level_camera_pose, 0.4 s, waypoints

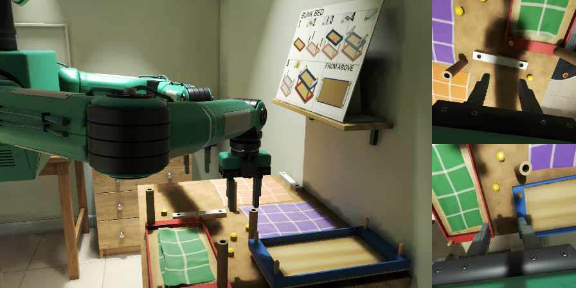R 66 352 768, 0 100 -1, 98 1 22, 49. L -55 352 1009, 0 100 0, -98 0 -22, 49. Base. Camera 518, 0 26 96, 100 0 0
R516588442500600499598501522049 L486588502500600500402500478049 B500500500

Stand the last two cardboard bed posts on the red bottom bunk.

R525598464500600500598500522049 L515598518500600500402500478049
